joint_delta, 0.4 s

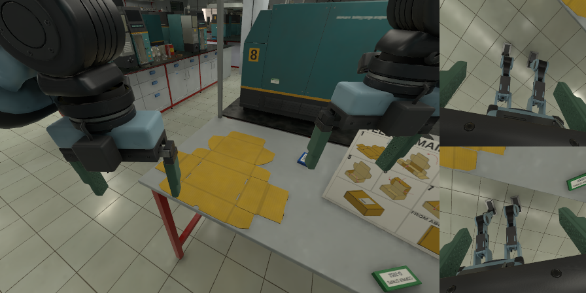R joints 123 44 -66 114 -66 115 -103, 381 -205 1205, 0 0 -100, 0 -100 0, 110. L joints 123 36 -68 121 116 -109 92, 340 135 1180, 0 0 -100, 0 -100 0, 110. Torso joints 461. Base. Camera 166 1 1392, 80 2 -60, 2 -100 0

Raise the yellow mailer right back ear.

R501499500499500501501500 L500501501501500500500500 B525566432
